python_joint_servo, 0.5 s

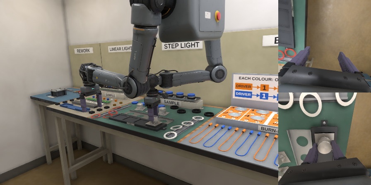R joints -9 11 -49 108 2 -94 38, 241 -11 56, 0 0 -100, -16 99 0, 44. L joints 13 -3 -2 91 -11 -104 13, 500 200 132, 0 0 -100, 0 100 0, 94. Torso joints 569. Base. Camera -465 897 450, 65 -73 -21, -76 -65 -6
right.servo_j([-0.161, 0.189, -0.857, 1.880, 0.041, -1.634, 0.669])
right.gripper.move(0.044)
left.servo_j([0.219, -0.054, -0.029, 1.586, -0.197, -1.811, 0.231])
left.gripper.move(0.094)
torso.move(0.569)
base.move(0.000, 0.000, 0.000)

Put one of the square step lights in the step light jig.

right.servo_j([-0.160, 0.186, -0.855, 1.846, 0.041, -1.604, 0.666])
right.gripper.move(0.061)
